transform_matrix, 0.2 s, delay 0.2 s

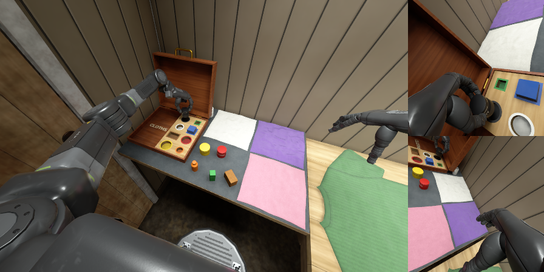R 451 -299 1101, 0 0 -100, 82 57 0, 96, tips 15 -12 123, 21 106 124, 4 106 125, -13 107 122, -28 104 102. L 650 328 921, 0 0 -100, -70 71 0, 35, tips 15 -21 124, 24 -71 125, 6 -71 125, -10 -42 56, -22 -42 51. Base. Head 18 48. Camera 74 24 1430, 62 21 -75, 31 -95 0
right matrix: -0.571 0.821 0.001 0.451 0.821 0.571 -0.001 -0.299 -0.001 0.000 -1.000 1.101; gripper: 0.096; thumb: 0.015 -0.012 0.123; index: 0.021 0.106 0.124; middle: 0.004 0.106 0.125; ring: -0.013 0.107 0.122; little: -0.028 0.104 0.102
left matrix: -0.712 -0.702 0.001 0.650 -0.702 0.712 -0.005 0.328 0.002 -0.004 -1.000 0.921; gripper: 0.035; thumb: 0.015 -0.021 0.124; index: 0.024 -0.071 0.125; middle: 0.006 -0.071 0.125; ring: -0.010 -0.042 0.056; little: -0.022 -0.042 0.051
base: 0.000 0.000 0.000
head: 0.316 0.839

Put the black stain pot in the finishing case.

right matrix: -0.571 0.821 0.000 0.451 0.821 0.571 0.000 -0.299 0.000 0.000 -1.000 1.101
left matrix: -0.708 -0.707 0.004 0.650 -0.707 0.708 0.006 0.329 -0.007 0.001 -1.000 0.903; gripper: 0.020; thumb: 0.016 -0.038 0.120; index: 0.023 -0.062 0.123; middle: 0.006 -0.062 0.123; ring: -0.010 -0.042 0.057; little: -0.021 -0.041 0.051
